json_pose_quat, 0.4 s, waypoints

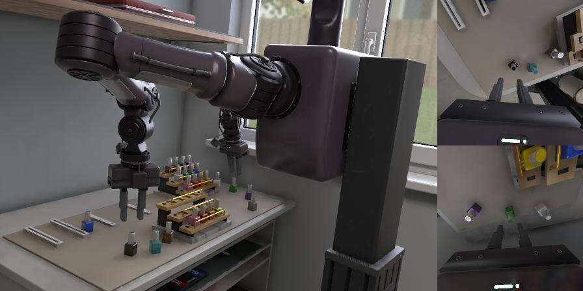R 563 -380 93, -1 -26 -97, 100 -6 0, 29. L 346 278 117, -1 0 -100, -35 -94 0, 29. Base. Camera -401 857 470, 64 -75 -18, -74 -66 9
{"right": {"position": [0.563, -0.380, 0.093], "rotation": [0.090, 0.722, 0.679, -0.095], "gripper": 0.029}, "left": {"position": [0.346, 0.278, 0.117], "rotation": [0.001, 0.984, -0.180, -0.002], "gripper": 0.029}, "base": [0.000, 0.000, 0.000]}

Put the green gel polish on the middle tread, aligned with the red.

{"right": {"position": [0.565, -0.378, 0.053], "rotation": [0.090, 0.719, 0.682, -0.095], "gripper": 0.009}}
